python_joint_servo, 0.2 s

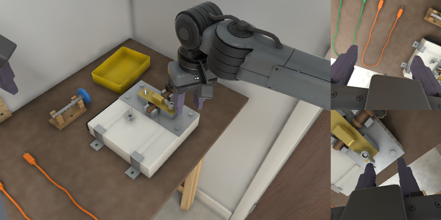R joints -6 2 -5 101 17 -95 20, 399 -244 948, 1 0 -100, -53 -85 -1, 40. L joints 25 -5 -20 90 4 -111 28, 548 90 1122, 10 2 -99, 21 -98 0, 94. Torso joints 652. Camera 188 128 1412, 39 -53 -75, -79 -62 2
right.servo_j([-0.101, 0.035, -0.088, 1.766, 0.291, -1.655, 0.356])
right.gripper.move(0.040)
left.servo_j([0.443, -0.082, -0.355, 1.572, 0.078, -1.930, 0.494])
left.gripper.move(0.094)
torso.move(0.652)

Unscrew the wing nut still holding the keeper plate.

right.servo_j([-0.034, 0.027, -0.009, 1.697, 0.260, -1.666, 0.288])
left.servo_j([0.448, -0.083, -0.354, 1.567, 0.078, -1.928, 0.494])
